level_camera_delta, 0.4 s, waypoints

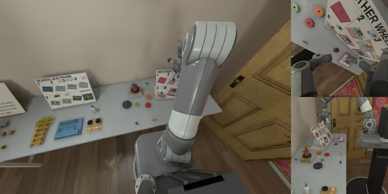R 251 574 595, 3 100 -2, 72 -1 69, 41, tips 0 -33 158, 30 125 157, 0 31 161, -30 123 159. Base. Camera 1706, 0 81 58, 100 0 0

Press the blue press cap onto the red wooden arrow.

R404461546498427499501t500500500i500501499m500500500r500502498 B500500500
